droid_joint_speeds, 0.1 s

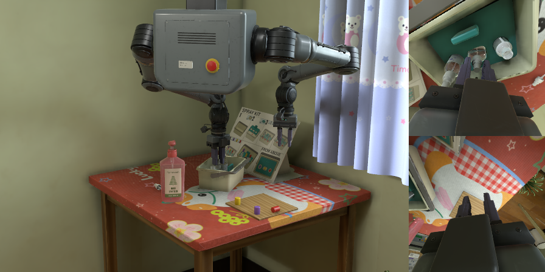R joints 77 37 -100 101 -74 -14 144, 440 -180 212, 0 0 -100, 15 -99 0, 29. L joints 56 24 -88 79 -71 -28 16, 441 115 101, 0 0 -100, -83 56 0, 26. Torso joints 570. Base. Camera -1818 -705 815, 90 35 -24, 37 -93 0

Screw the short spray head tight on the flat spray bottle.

[0.01, 0.00, 0.00, 0.01, -0.01, 0.01, 0.01, 0.69, -0.12, -0.03, 0.24, -0.05, -0.17, -0.14, 1.90, 0.72, -0.005, 0.000, 0.000, 0.00]
